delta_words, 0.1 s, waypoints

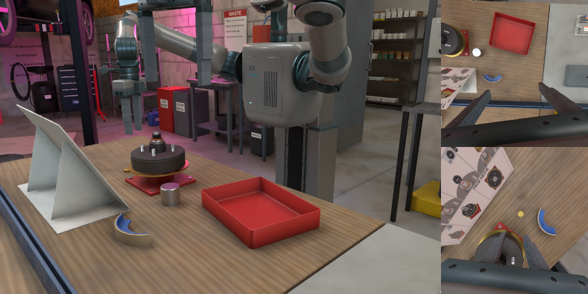R -298 271 1174, 0 100 0, 33 0 94, 48. L -83 58 668, 0 100 0, 77 0 -63, 128. Camera 437, -1 28 96, 100 2 0

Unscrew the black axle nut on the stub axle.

R right 41 up 51 near 34 tipaway 0 L right 0 tipaway 0
